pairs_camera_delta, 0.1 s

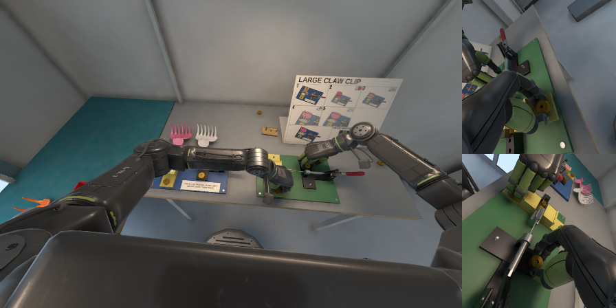R 330 49 661, 0 56 83, -100 -7 5, 16, tips 13 31 124, 23 63 125, 4 62 125, -10 40 61, -21 40 55. L 179 138 602, 0 55 83, -100 5 -4, 17, tips 16 -31 124, 23 -65 126, 5 -61 124, -9 -40 60, -21 -39 54. Base. Head 5 56. Camera 611, 0 -56 -83

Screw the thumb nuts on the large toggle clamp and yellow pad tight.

R: position x=+0 y=+0 z=-1 rotation rx=+0.0 ry=+5.7 rz=+8.8 grip=-15 thumb thumb_x=+6 thumb_y=+32 thumb_z=-15 index index_x=-2 index_y=-15 index_z=-6 middle middle_x=+0 middle_y=-16 middle_z=-8 ring ring_x=+0 ring_y=+1 ring_z=-3 little little_x=+0 little_y=+0 little_z=-1 | L: position x=+1 y=+1 z=+0 rotation rx=+0.0 ry=+6.1 rz=+9.2 grip=-16 thumb thumb_x=+1 thumb_y=-29 thumb_z=-12 index index_x=-2 index_y=+18 index_z=-7 middle middle_x=+0 middle_y=+11 middle_z=-6 ring ring_x=-1 ring_y=-1 ring_z=-2 little little_x=+0 little_y=-1 little_z=-2 | base forward=+0 left=+0 turn_left=+0.0
